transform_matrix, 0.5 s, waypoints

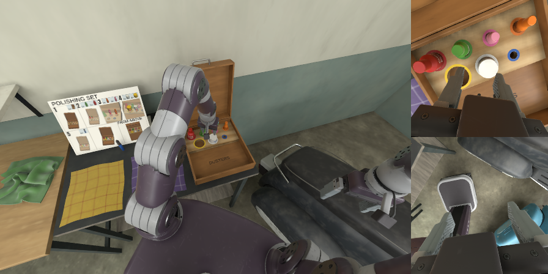R 283 -303 303, 0 0 -100, 0 -100 0, 94. L 524 200 118, 24 3 -97, 10 -99 0, 52. Base. Head 21 54. Camera 11 25 801, 55 21 -81, 36 -93 0
right matrix: 1.000 0.000 -0.003 0.283 0.000 -1.000 0.002 -0.303 -0.003 -0.002 -1.000 0.303; gripper: 0.094
left matrix: 0.965 0.102 0.244 0.524 0.099 -0.995 0.026 0.200 0.245 -0.001 -0.970 0.118; gripper: 0.052
base: 0.000 0.000 0.000
head: 0.363 0.936

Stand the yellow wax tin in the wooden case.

right matrix: 1.000 0.000 -0.001 0.283 0.000 -1.000 0.001 -0.302 -0.001 -0.001 -1.000 0.303
left matrix: 0.891 -0.343 0.296 0.489 -0.321 -0.939 -0.122 0.358 0.320 0.013 -0.947 0.128; gripper: 0.066
